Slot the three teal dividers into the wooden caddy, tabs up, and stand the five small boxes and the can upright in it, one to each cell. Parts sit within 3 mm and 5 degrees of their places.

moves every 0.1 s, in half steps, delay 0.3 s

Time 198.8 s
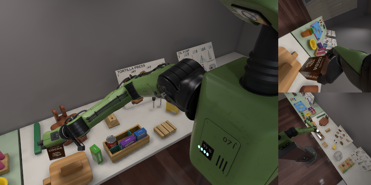C536 R403669391467580550409487460063t515509624i524586625m506586625r490542556e502614421

B427499503
B430499502
B432499501
B436499500
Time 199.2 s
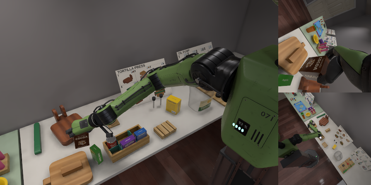C536 R429669406466580550410487459063t515509624i524586625m506586625r490542556e527614437

B441500500
B448500499
B454500500
B461500501
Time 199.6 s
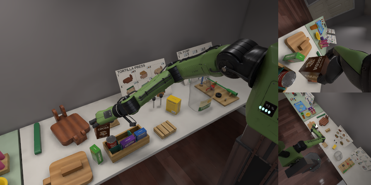C536 R452669420466580550410487459063t515509624i524586625m506586625r490542556e549614452

B469500500
B479500500
B487500500
hold
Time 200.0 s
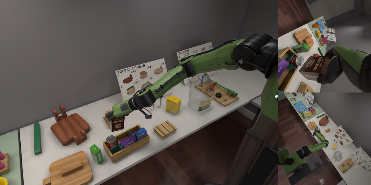C536 R467669430466580550410487459063t515509624i524586625m506586625r490542556e563614461

hold
hold
hold
hold
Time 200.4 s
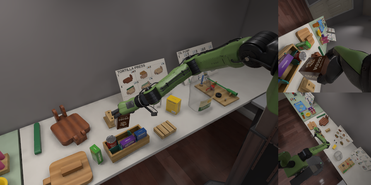C536 R471669433466580550410487459063t515509624i524586625m506586625r490542556e566614462

B500500500
hold
hold
hold
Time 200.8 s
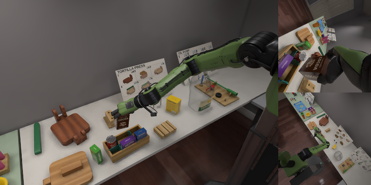C536 R471669433466580550410487459063t515509624i524586625m506586625r490542556e566614462

hold
R501498498
hold
hold
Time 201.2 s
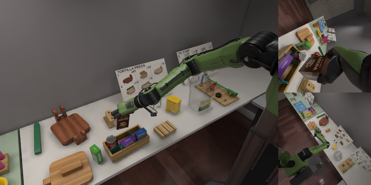C536 R471669432466580550410487459063t515509624i524586625m506586625r490542556e566614462

hold
R508504506501498498500
R517510514501496498500
R528520526502492494500
R538528536504490493500
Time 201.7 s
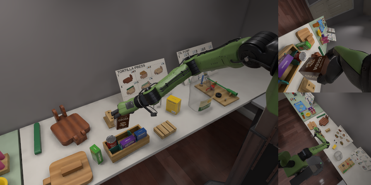C536 R471669433466580550410488458063t515509624i524586625m506586625r490542556e566614463

R551536545503486487500
R560542544501482483500
R553550536500484484500
R540552527500490487500
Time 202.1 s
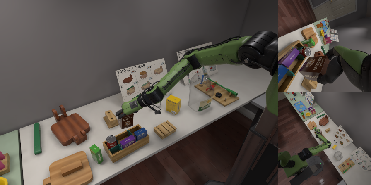C536 R478675440467581549413493452063t515509624i524586625m506586625r490542556e568604469

R524544515
R510534503
R504526495500500500500
R502520494
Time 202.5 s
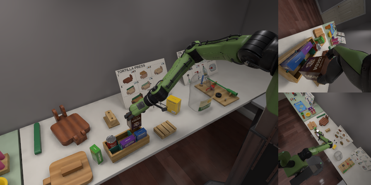C536 R487685445470583546417501445063t515509624i524586625m506586625r490542556e571602472

hold
hold
hold
hold
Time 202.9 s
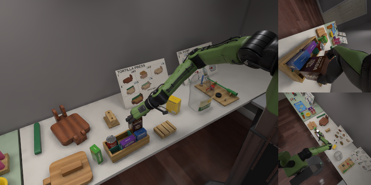C536 R487690445470583546417501445063t515509624i524586625m506586625r490542556e574608469

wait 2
R500500500
R500504500
R501506498
R501510498
R500514500
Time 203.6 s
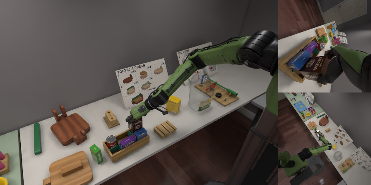C536 R487690445470583546417501445063t515509624i524586625m506586625r490542556e574609469

R500516500
R500516497
R500518497
R501518498
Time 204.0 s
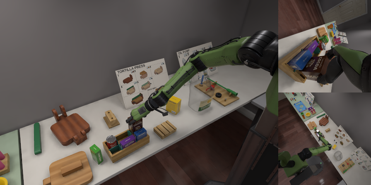C536 R487693445470583546417501445063t515509624i524586625m506586625r490542556e576612468

R500514500
R500508500499498502500
hold
R501500498500500500500
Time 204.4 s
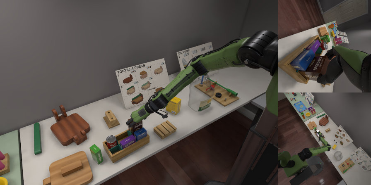C536 R487697445470583546417501445063t515509624i524586625m506586625r490542556e577617465

R501498498
hold
hold
hold
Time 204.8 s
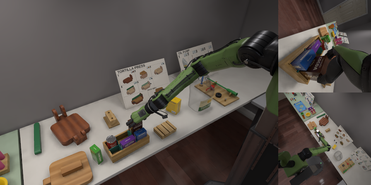C536 R487697445470583546417501444063t515509624i524586625m506586625r490542556e577617465

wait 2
R500508500
R500520500
R501528498
R498530499
R500528500500500500500
R498524499
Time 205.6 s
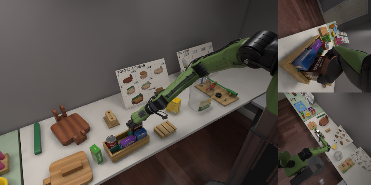C536 R487700445470584546417501444063t515509624i524586625m506586625r490542556e578620462

R501518498
R501512498
hold
hold
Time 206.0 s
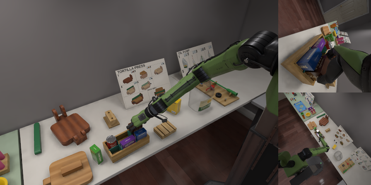C536 R487706445470584546417501444063t515509624i524586625m506586625r490542556e579625459

hold
hold
hold
Rt501520498i499489500m500490499
Rt500499500i500499500m500499500
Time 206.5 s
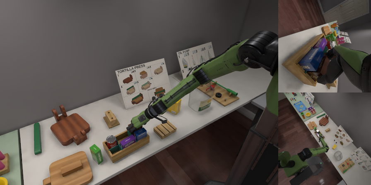C536 R487707445470584546417501444063t515508624i524586625m506586625r490542556e579625458

Rt500499500i500502500m500501500
Rt500498500i500503500m500503500
Rt500498500i500504500m500504500
Rt500492499i500507500m500508500r500499502
Rt500489499i500510500m500510500r500499505
Rt500492500i500506500m500506500r500499506
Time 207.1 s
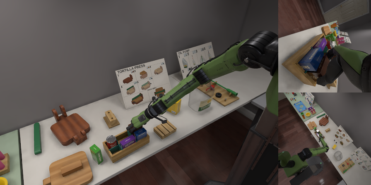C536 R487707445470584546417501444070t516504624i524590625m506590625r490542556e579625458

Rt500497501i500501500r500499506
Rt500501501m500499500r500499505
hold
Rr500500502
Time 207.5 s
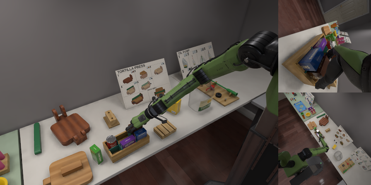C536 R487707445470584546417501444089t515494624i524598626m506598625r490541562e579625458

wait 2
R499490502
R500476503
R500460503500504500500
R500452500500508500500
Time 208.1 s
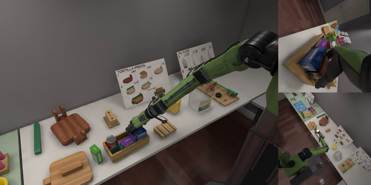C536 R487707445470584546417501444087t515496625i524597626m506597625r490540566e579625459

R495456503500524500500
R490464510498540499500
R490470518498552499500
R495470525500556500500
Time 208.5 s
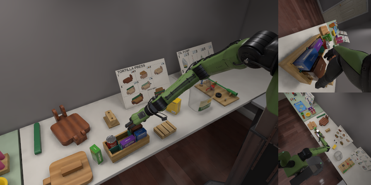C536 R487698445472584547415501448087t515496625i524597626m506597625r490540566e577619463

R503474534503558500500
R508476540503558500500
R513476544503558503500
R517476542505554504500
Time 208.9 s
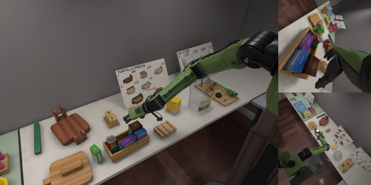C536 R486692450491584553402501482087t515496625i524597626m506597625r490540566e573620461

R518478538505548504500
R517480530505540504500
R513484521505528504500
R509488515504518501500
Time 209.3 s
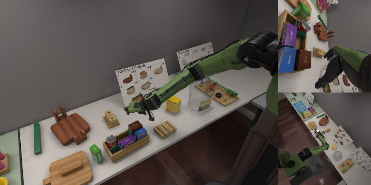C536 R490688459512583554403499523087t515496625i524597626m506597625r490540566e570621459

hold
R503498503
R503500500500500500500
hold
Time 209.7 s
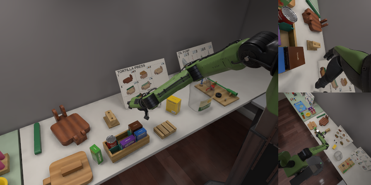C536 R493685462520582553409496540087t515496625i524597626m506597625r490540566e569621458

hold
B505500501
B514500502
B526500504
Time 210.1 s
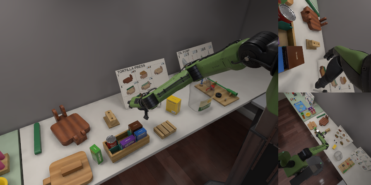C536 R493685463520582553409496541087t515496625i524597626m506597625r490540566e569621458

B536500506
B545500508
B553500509
B560501510
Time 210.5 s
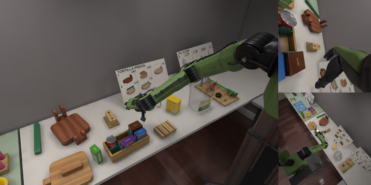C536 R485685456520582554408496540087t515496625i524597626m506597625r490540566e560621452

B565501510
R497500497 B568501510
B571501510
B571501511
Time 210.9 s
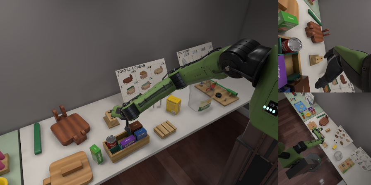C536 R462685438518582554407496537087t515496625i524597626m506597625r490540566e538621437

B569501510
B566500509
B561500509
B555500509
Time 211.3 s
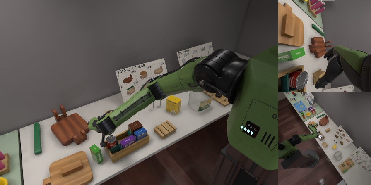C536 R436685416517582555406496534087t515496625i524597626m506597625r490540566e512621417

B547500509
B538500506
B528500505
B517500503
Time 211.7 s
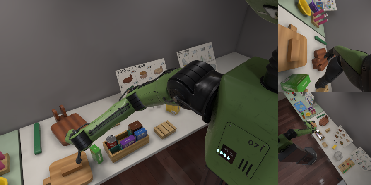C536 R415685399516582555405497532087t515496625i524597626m506597625r490540566e491621402

hold
hold
B500500500
hold
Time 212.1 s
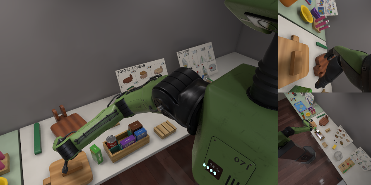C536 R408685392515582555405497531087t515496625i524597626m506597625r490540566e484621396

hold
hold
hold
hold
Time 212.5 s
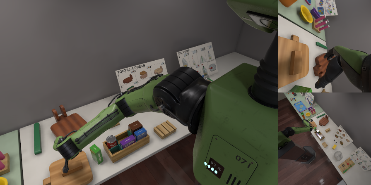C536 R408685392515582555405496531087t515496625i524597626m506597625r490540566e484621396

hold
R507506504500504500500t500503500i500497500m500497500
R518512510500510500500t500504501i500498500
R535520521501518498500t500516501i499492501m500492500r500500498
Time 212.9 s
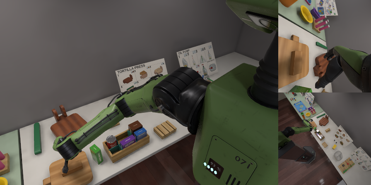C536 R408685392515582555405496531087t515496625i524597626m506597625r490540566e484621396

R545526530501524498500t499502500i500499500m500498500r499500500
R560534537503532500500t500512500i500494500m500493499r500500498
R568536540506536499500t500493499i500503499m500503500r500500501
R565532538506534499500
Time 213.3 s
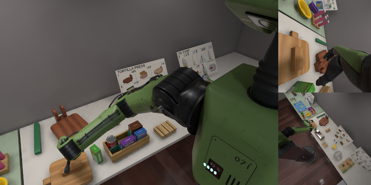C536 R415689396521582554409497542070t515506626i523591626m506591625r490540565e486622396

R555524530506528499500
R543516523506520499500
R529510516504514501500
R515504507
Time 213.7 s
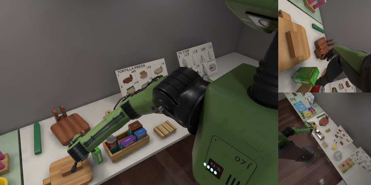C536 R428696403534580550421495561078t515500625i523594625m506594625r490540566e491624396

hold
hold
hold
hold
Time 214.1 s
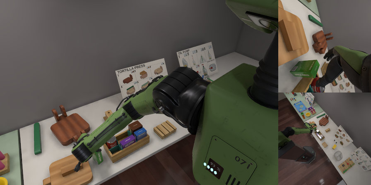C536 R432697406536579549425493566080t515499625i523594625m506594625r490540566e492625396

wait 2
R500514500498502499500
R500528500494502498500
R500542500491502498500
R499544502491500498500
R500540500491500498500
R500530500
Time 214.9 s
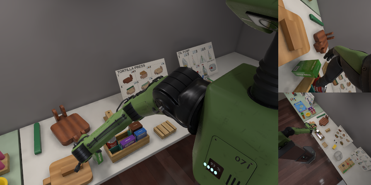C536 R432701405538580547426496567080t515499625i523594625m506594625r490540566e492627394

R500516500497502500500
R500506500
hold
hold
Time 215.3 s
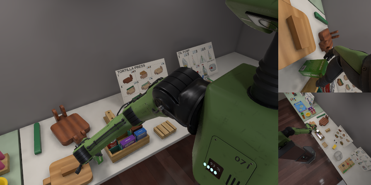C536 R432708406539582542426500567080t515499625i523594625m506594625r490540566e492630390

Rt500502499i500495500m500496500
Rt500503500i500494500m500495500
Rt500504500i500494500m500495500
Rt500505500i500494500m500495500
Ri500494500m500495500
